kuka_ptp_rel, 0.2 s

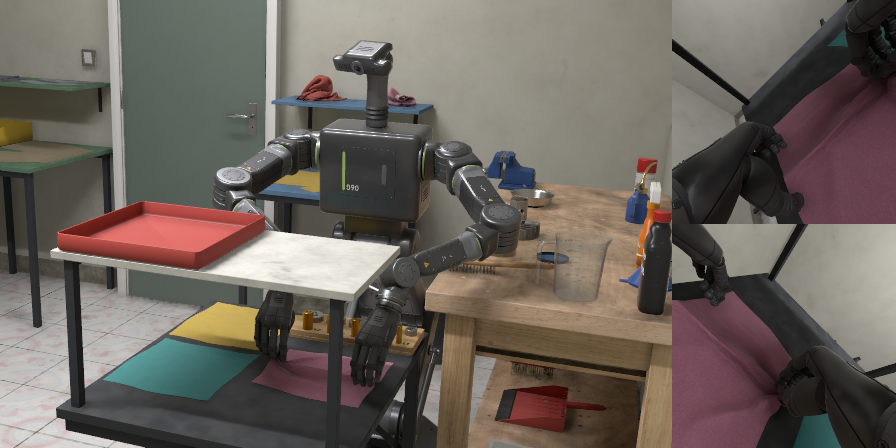R joints 84 13 -103 67 -128 49 -117, 632 -23 34, 0 0 -100, 99 17 0, 0, tips 16 52 119, 22 57 125, 4 55 124, -12 52 121, -27 54 110. L joints 73 34 -86 74 50 -48 43, 635 177 27, 0 -1 -100, -98 17 0, 68, tips 15 -5 124, 21 -89 125, 4 -88 125, -13 -89 122, -28 -90 109. Torso joints 253. Base. Camera 2189 605 767, -92 -30 -25, -32 95 3

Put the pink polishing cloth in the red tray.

L: PTP_REL {A1 -0.07, A2 -0.05, A3 0.00, A4 -0.18, A5 0.02, A6 0.13, A7 -0.10}
L: GRIP(67.6)
